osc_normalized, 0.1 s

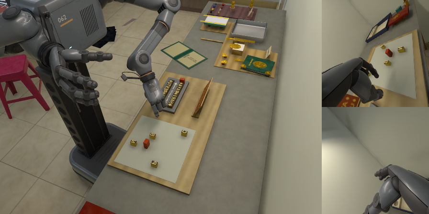R 514 -279 522, 89 43 -12, 44 -90 4, 96, tips 17 -13 122, 29 106 123, 6 107 125, -18 107 121. L 444 12 82, 13 9 -99, -81 58 -5, 18, tips 17 -22 124, 26 -70 125, 6 -44 75, -13 -40 66. Camera 864 -557 849, -39 56 -73, 85 53 -5

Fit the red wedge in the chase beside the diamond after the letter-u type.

[0.000, 0.000, 0.000, 0.000, 0.000, 0.000, -1.00, 0.000, 0.000, 0.000, 0.000, 0.000, 0.000, 0.000, 0.000, 0.000, 0.000, 0.000, 0.000, 0.028, -0.096, -0.002, -0.017, 0.024, -0.112, 0.61, 0.000, 0.000, 0.000, 0.000, 0.000, 0.000, 0.000, 0.000, 0.000, 0.000, 0.000, 0.000]
